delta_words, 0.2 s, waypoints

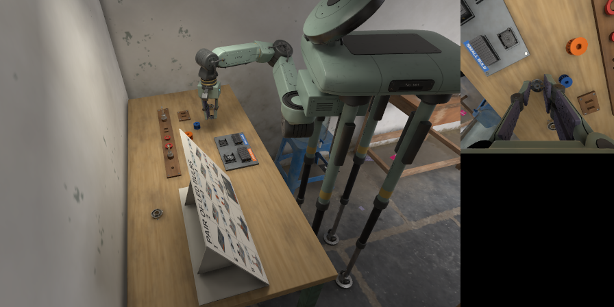R -102 679 1052, -1 100 1, -98 -1 19, 24. Base. Camera 1657, -2 65 76, 100 3 0

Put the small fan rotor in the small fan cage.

R right 33 down 3 near 59 tipnear 1 cw 9 close 5
